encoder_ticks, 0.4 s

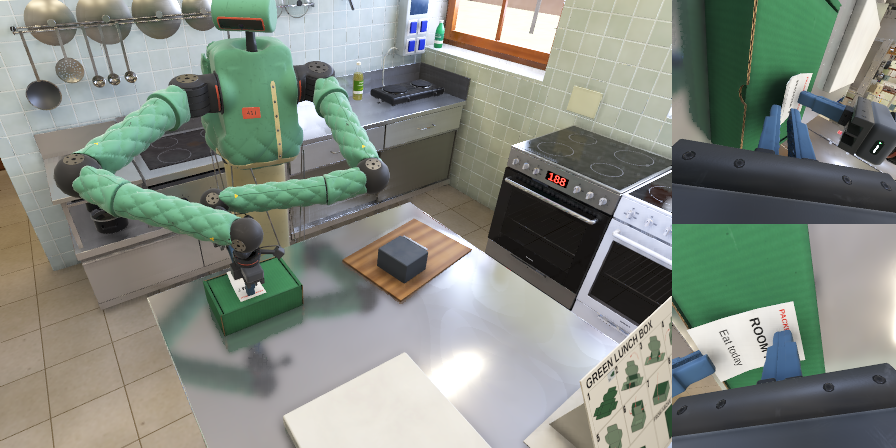R joints 84 44 -94 96 89 -87 -45, 797 -222 93, -12 -2 -99, 98 14 -12, 0. L joints 74 4 -95 104 22 -104 13, 705 -233 114, 78 12 -62, 61 9 79, 10. Torso joints 763. Base. Camera 1715 -339 938, -76 31 -57, 37 93 1
3003,2543,974,3143,3058,1062,1532,0,2888,2092,971,3226,2303,864,2201,10,763,0,0,2048

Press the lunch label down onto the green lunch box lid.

3016,2561,968,3180,3049,1077,1551,0,2903,2116,994,3333,2329,781,2218,10,763,0,0,2048
